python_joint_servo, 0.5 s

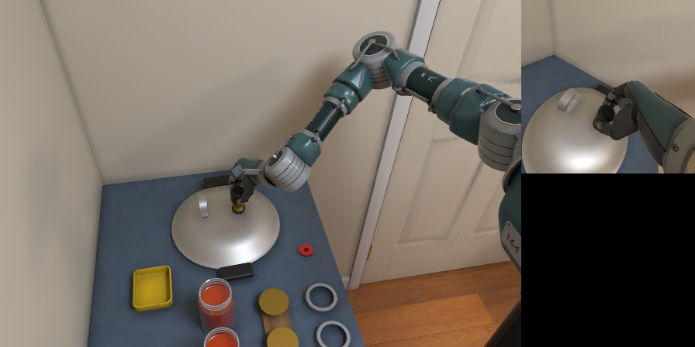R joints 74 74 -101 111 30 -83 140, 500 -427 120, 33 -5 -94, 13 -99 10, 31, tips 15 22 124, 24 67 125, 6 67 125, -9 40 61, -21 40 55. Torso joints 771. Base. Camera 584 342 944, -13 -70 -70, -98 18 0
arm.servo_j([1.291, 1.290, -1.756, 1.933, 0.524, -1.444, 2.450])
arm.gripper.move(0.031)
arm.move_thumb(0.015, 0.022, 0.124)
arm.move_index(0.024, 0.067, 0.125)
arm.move_middle(0.006, 0.067, 0.125)
arm.move_ring(-0.009, 0.040, 0.061)
arm.move_little(-0.021, 0.040, 0.055)
torso.move(0.771)
base.move(0.000, 0.000, 0.000)

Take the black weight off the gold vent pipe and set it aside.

arm.servo_j([1.347, 1.280, -1.797, 2.098, 0.527, -1.567, 2.503])
arm.gripper.move(0.016)
arm.move_thumb(0.016, 0.042, 0.119)
arm.move_index(0.022, 0.058, 0.123)
arm.move_middle(0.006, 0.059, 0.122)
arm.move_ring(-0.010, 0.040, 0.058)
arm.move_little(-0.021, 0.041, 0.052)
torso.move(0.770)
